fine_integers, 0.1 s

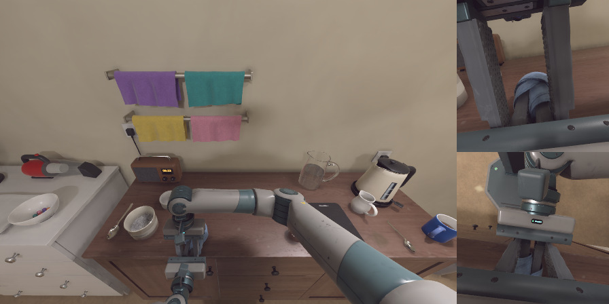R 377 146 160, -24 0 -97, 0 100 0, 43. L 480 146 144, 98 0 -20, 1 -100 0, 9. Base. Head 0 35. Camera 142 2 801, 82 0 -57, 0 -100 0
37723,14591,15957,40,-28949,42,4345,47971,14594,14418,-24354,-92,-19831,854,0,0,0,3,6097

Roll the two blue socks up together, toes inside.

38116,14678,15866,34,-28957,16,4323,47662,14576,14416,-24339,-116,-19822,937,-9,10,1,-15,6096
